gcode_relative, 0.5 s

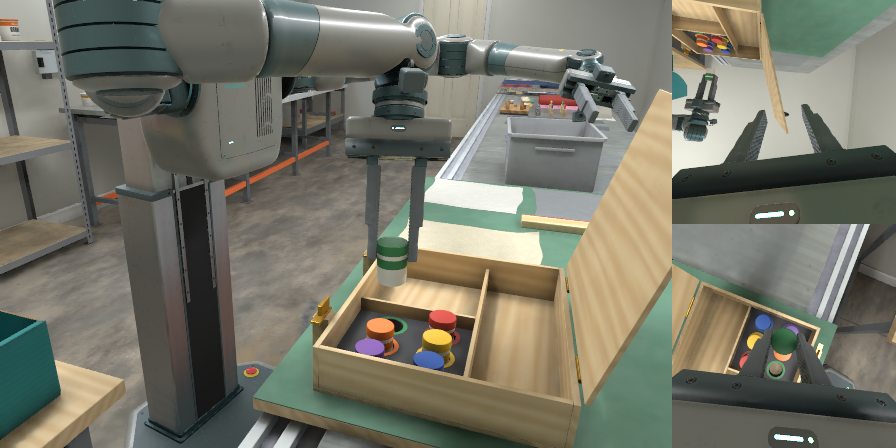R 579 -282 194, 13 -32 -94, -92 -39 0, 39. L 784 222 313, 30 -91 -28, 91 36 -19, 58. Base. Camera 808 -829 447, -46 82 -35, 87 50 1

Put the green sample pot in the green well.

T1 G91 G1 X-21.4 Y64.6 Z-65.0 A-0.3 B0.0 C-8.2 S35.0
T2 G91 G1 X-44.4 Y61.4 Z-32.9 A15.0 B0.0 C6.6 S77.0
